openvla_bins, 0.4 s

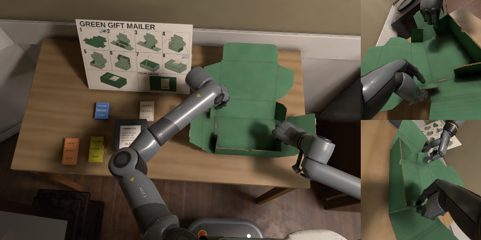R 371 67 1199, 16 19 97, -71 -66 24, 0, tips 16 42 122, 24 53 123, 6 45 64, -14 43 56. L 125 -53 1228, -20 40 90, -94 17 -29, 8, tips 17 -28 124, 25 -63 125, 6 -44 75, -13 -40 66. Base. Camera 1213, -2 -35 -94

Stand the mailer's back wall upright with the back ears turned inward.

128 128 128 128 128 128 0 128 128 128 128 128 128 128 128 128 128 128 128 128 129 129 128 128 128 17 128 127 128 127 132 128 128 128 128 128 128 128 128 128 128
